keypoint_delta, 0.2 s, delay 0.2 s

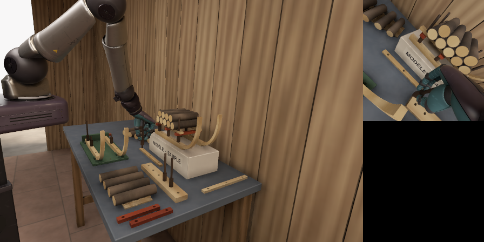R -162 325 954, -5 100 -6, 70 8 71, 7, tips 15 34 124, 24 56 125, 6 57 125, -10 41 57, -22 41 52. Base. Camera 465, 1 24 97, 100 -4 0

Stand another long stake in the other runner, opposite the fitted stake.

R420484582515501500495499497t502512496i498493497m500493497r500501499l500501499
